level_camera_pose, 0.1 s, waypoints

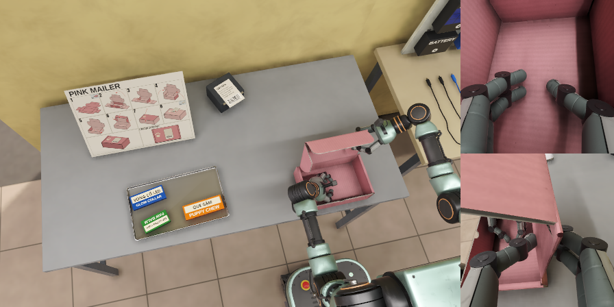R 457 1229 531, -79 57 -24, -18 16 97, 2, tips 0 -7 142, 12 13 145, -12 12 145. L 390 1363 419, 61 72 32, 25 20 -95, 24, tips 0 20 144, 12 -21 147, -12 -21 147. Base. Camera 2185, 1 93 38, 100 -1 0
R614807383421557476482516597002t500500500i500500500m500500500 L597841355561572532525520405024t500500500i500500500m500500500 B500500500

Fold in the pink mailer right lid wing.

R613808386421557476482516597000t500504499i500495498m500494497 L597843354562572531524520405034t500510504
